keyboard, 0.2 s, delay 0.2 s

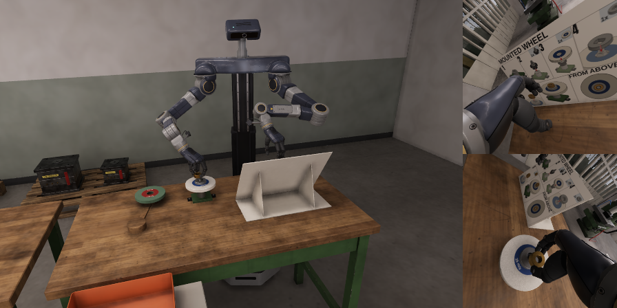R -186 641 1323, 0 100 0, 93 0 -38, 31, tips 15 23 124, 24 69 125, 7 70 125, -10 43 56, -22 42 51. L 193 581 1387, 0 100 0, -62 0 79, 66, tips 15 -6 124, 24 -87 125, 6 -87 125, -9 -40 66, -21 -39 59. Base. Camera 782, -1 38 93, 100 3 0

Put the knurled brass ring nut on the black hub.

R> x15
